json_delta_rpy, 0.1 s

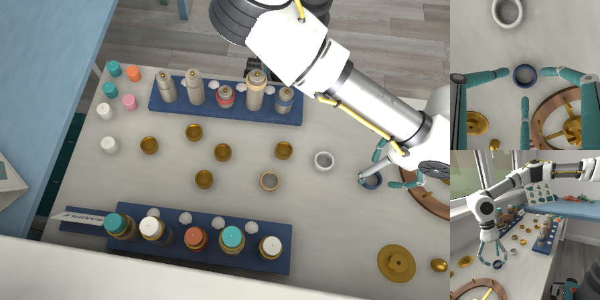R 527 176 43, 0 0 -100, -51 86 0, 63, tips 0 -38 200, 33 19 199, -33 19 199. Base. Camera 812 -128 779, -38 -8 -92, -14 99 -3

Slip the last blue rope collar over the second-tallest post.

{"arm": {"position": {"x": 0.0, "y": 0.0, "z": -10.1}}}
